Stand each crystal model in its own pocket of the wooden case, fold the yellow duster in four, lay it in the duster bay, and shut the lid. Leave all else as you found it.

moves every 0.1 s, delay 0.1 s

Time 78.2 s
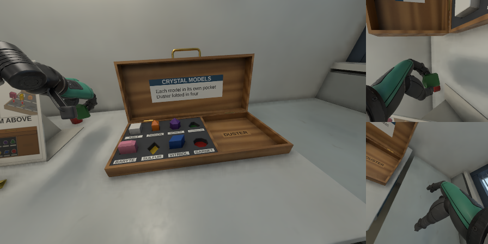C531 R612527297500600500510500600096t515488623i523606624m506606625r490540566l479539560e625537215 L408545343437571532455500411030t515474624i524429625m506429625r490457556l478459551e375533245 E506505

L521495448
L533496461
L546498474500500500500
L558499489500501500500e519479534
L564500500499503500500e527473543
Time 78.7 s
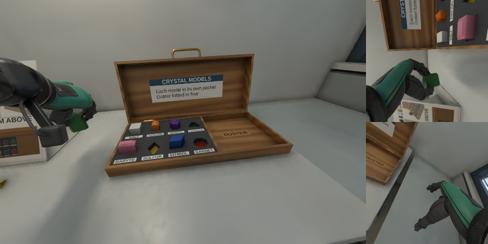C531 R612526297500600500510500600096t515488623i523606624m506606625r490540566l479539560e625537215 L429543324437571533455501411030t515474624i524429625m506429625r490457556l478459551e377530248 E506505

L565499508499506500500e531475543
L564499514500510500500
L563500518500512500500
L563500520500512500500
L563500521500513500500e539489529
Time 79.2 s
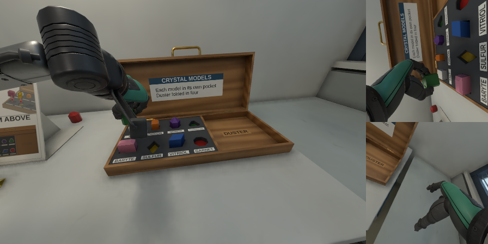C531 R612526297500600500510500600096t515488623i523606624m506606625r490540566l479539560e625537215 L461543331442571541442499419030t515474624i524429625m506429625r490457556l478459551e393520265 E506505

L563500521500514499500t503481495i499511497e541490525
L562499521501513499500e541495523
L560500520501513499500e542499521
L553505518501512500500e537502517
L544511516501510500500m499508498e530504512
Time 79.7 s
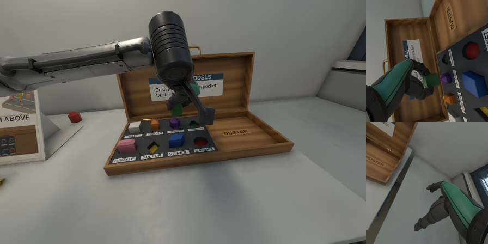C531 R612526297500600500510500600096t515488623i523606624m506606625r490540566l479539560e625537215 L498544343454571554424499435030t516474624i524430625m506430625r490457556l478459551e420517281 E506505

L529518512501506499500
L516523508500503499500
L507521504
L503514502
L501506501501501499500
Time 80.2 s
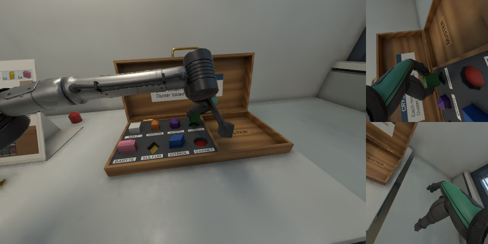C531 R612526297500600500510500600096t515488623i523606624m506606625r490540566l479539560e625537215 L507554347457571556420499440030t516474624i524430625m506430625r490457556l478459551e427521285 E506505

L500502500
hold
hold
hold
L499500499500501500500
L498502498500503500500
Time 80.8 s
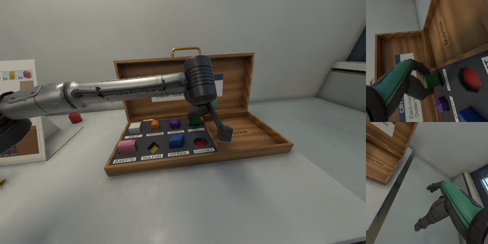C531 R612526297500600500510500600096t515488623i523606624m506606625r490540566l479539560e625537215 L507555347458571557420500441030t516474624i524430625m506430625r490457556l478459551e426522285 E506505

L497503498500503500500
L498503498500502500500
L499504499
L500505500
L500505500
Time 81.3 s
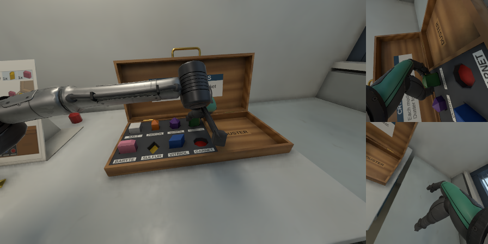C531 R612526297500600500510500600096t515488623i523606624m506606625r490540566l479539560e625537215 L507557347460571558418500443030t516474624i524430625m506430625r490457556l478459551e424523285 E506505

L500505499
L499505499t501480494m500507498
L499505499
L500504499
L500503500
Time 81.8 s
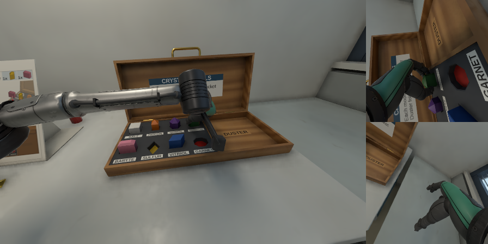C531 R612526297500600500510500600096t515488623i523606624m506606625r490540566l479539560e625537215 L506560347460571558418500443030t516474624i524429625m506430625r490457556l478459551e423524285 E506505

L500502499
L500500499
hold
hold
Lt501490498i499506499m500504499
Lt500499500i500500501m500501500
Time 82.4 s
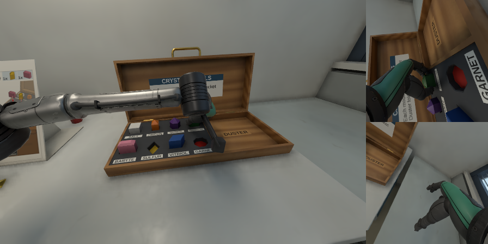C531 R612526297500600500510500600096t515488623i523606624m506606625r490540566l479539560e625537215 L506561347460571558418500443030t516474624i524429625m506429625r490457556l478459551e424525285 E506505

Lt500501500i500499500m500499500
Lt500501500i500498500m500498500
Lt500502500i500498500m500498500
Lt500502500i500497500m500497500
Lt500507500i500493500m500495500r500502504l500501502
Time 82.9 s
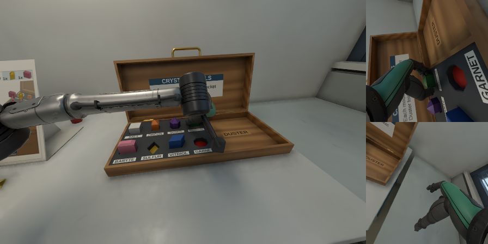C531 R612526297500600500510500600096t515488623i523606624m506606625r490540566l479539560e625537215 L507561347460571558418500443035t516477624i523427625m506427625r490457556l478459551e424525285 E506505

Li501492500r500501503l500502505
Li501493500r500502507
Li501495500r500500504
L500500500t499501500i500497500r500500504l501500502
Lr500500502
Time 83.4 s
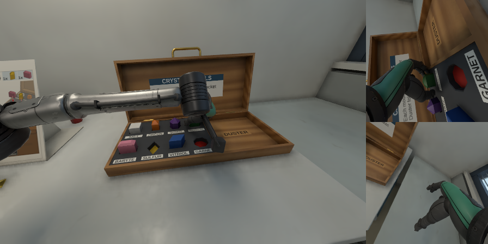C531 R612526297500600500510500600096t515488623i523606624m506606625r490540566l479539560e625537215 L506561347460571558418500443048t516483624i524419625m506422625r490459562l478461556e423525285 E506505

Lr500500502l500500502
Li501500500l500500502
L500499500i500501500r500501501
L500497500r500501501
L500491500i500502500r500501501
L499481499i500503500e501488497
L494473498500499500500i500503500
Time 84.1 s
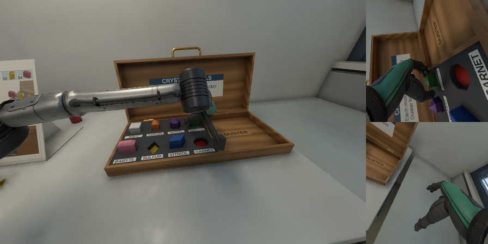C531 R612526297500600500510500600096t515488623i523606624m506606625r490540566l479539560e625537215 L506557347460571558418500443048t515484624i524420625m506422625r490460566l478461559e424522284 E506505

L484471496501496501500
L469476494501492501500t500505500i500496500m500495500
L454485491502487501500
L443493489502484502500e469497485
L437496488502483502500e464497481
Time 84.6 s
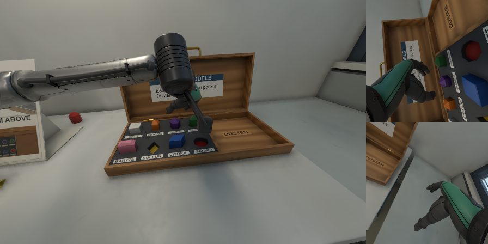C531 R612526297500600500510500600096t515488623i523606624m506606625r490540566l479539560e625537215 L487546343449568552429501430056t515488624i524417625m506418625r490460566l478461559e413518279 E506505

L435497487502482502500e465501480
L435496487503481502500e467502479
L435497488502481502500e469504478
L435497490502482502500e471506477
L437501496501483502500e473510478
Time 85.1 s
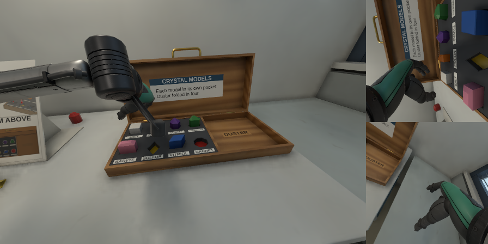C531 R612526297500600500510500600096t515488623i523606624m506606625r490540566l479539560e625537215 L451545336433565535455502411056t515489624i524417625m506418625r490460566l478461559e394521267 E506505

L440502504500484501500e478511481
L444504513499485500500e482510484
L447505521498487499500
L449506526498488498500
L452506529499489497500
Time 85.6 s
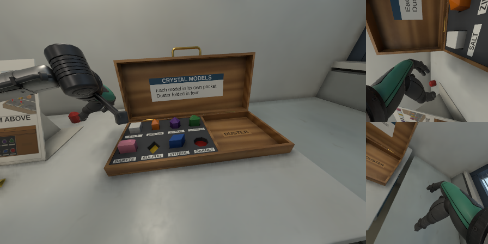C531 R612526297500600500510500600096t515488623i523606624m506606625r490540566l479539560e625537215 L420547343427566515480500402056t515489624i524417625m506418625r490460566l478461559e386526260 E506505

L455505529500490496500
L458504530501490495500e502502504
L460503531502490494500e505499506
L461503532503490494500e506500507
L462505532503491495500e509501511
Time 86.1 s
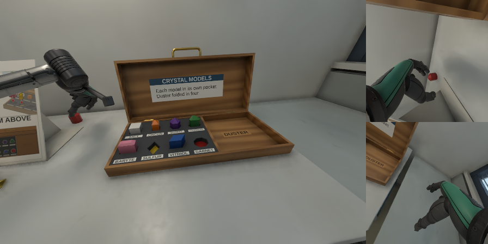C531 R612526297500600500510500600096t515488623i523606624m506606625r490540566l479539560e625537215 L397550359432573501501502400056t515489624i524417625m506417625r490460566l478461559e387527262 E506505

L462505531502491495500
L464504529503489495500
L468505526505486498500
L473506522507483501500
L478507519508480504500
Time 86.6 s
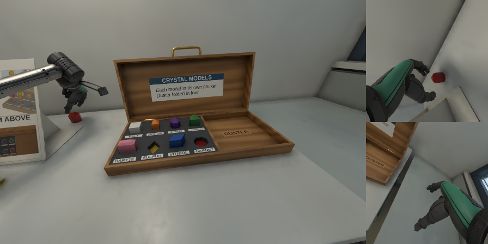C531 R612526297500600500510500600096t515488623i523606624m506606625r490540566l479539560e625537215 L378553373438578490526508404056t515489624i524417625m506417625r490460566l478461559e397528272 E506505

L484507514507482504500
L491505509505487504500
L495502505504492503500
hold
hold
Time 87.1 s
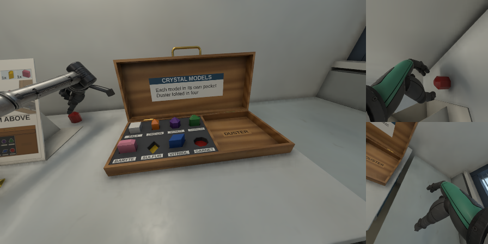C531 R612526297500600500510500600096t515488623i523606624m506606625r490540566l479539560e625537215 L372556377437576482545517413056t515489624i524417625m506417625r490460566l478461559e407529279 E506505

hold
L500500500502497497500
L499501499505493492500
L499503499508490489500
L498506498508489488500
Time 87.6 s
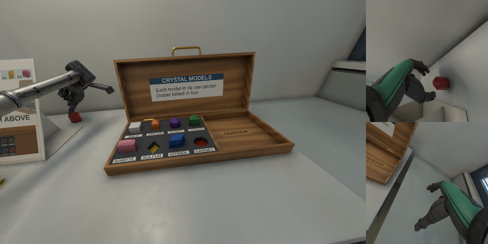C531 R612526297500600500510500600096t515488623i523606624m506606625r490540566l479539560e625537215 L372556377444581482553518417056t515489624i524417625m506417625r490460566l478461559e408530280 E506505

L498513499506493491500
L499518500503497496500t500496500i500503500m500503500
L500517500t500494500i500505500m500505500
L500513499t500491500i500508500m500507500e497502500
L500506499t500489500i500511500m500511500
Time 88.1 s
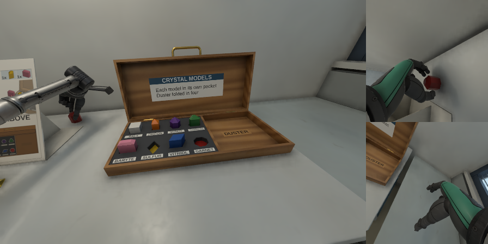C531 R612526297500600500510500600096t515488623i523606624m506606625r490540566l479539560e625537215 L372565376455588483562517423046t515483624i524422625m506422625r490460566l478461559e408532280 E506505

Lt500490500i500512500m500512500
Lt500499500i500501500m500501500
L500500500t501491498i499500499m500503498r500500498l501500499
Lt502482495i499503498m500507496r500500497l501500497
Lt502480495i499507498m500510496
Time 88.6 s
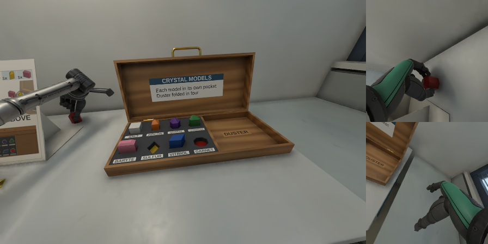C531 R612526297500600500510500600096t515488623i523606624m506606625r490540566l479539560e625537215 L372565376455588484562518423036t515477624i523428625m506426625r490460564l479461558e408532280 E506505

Lt501481495i499511498m500513496r500500497
Lr500500497l500500498
Ll500500498
Lt501481495i499509498r500500497l500499498
L500499500
L500495500r500499497l500499498
